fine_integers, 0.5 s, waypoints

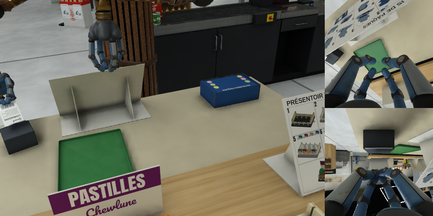R 786 -23 164, 42 83 -38, -51 55 66, 0, tips 0 -8 177, 9 1 178, -1 11 178, -10 1 178. L 576 400 318, 13 5 -99, -90 43 -10, 29, tips 0 25 179, 25 0 179, 0 -24 179, -24 0 179. Base. Camera 1432 1137 735, -76 -44 -49, -48 88 -5
78638,-2329,16376,-3462,21444,11866,0,0,-832,17666,944,130,17833,-62,1080,17831,-1019,99,17803,57615,39991,31780,-16020,25405,-484,2940,0,2474,17885,2475,-11,17883,41,-2426,17878,-2436,21,17879,0,0,0

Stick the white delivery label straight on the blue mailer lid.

78630,-2377,16429,-3460,21442,11869,0,0,1100,16342,-2364,33,15228,-57,-2232,15315,2293,-1,15294,57688,40027,31726,-16013,25389,-511,2980,0,2484,17885,2512,-10,17900,41,-2461,17894,-2473,21,17896,-28,-16,-6
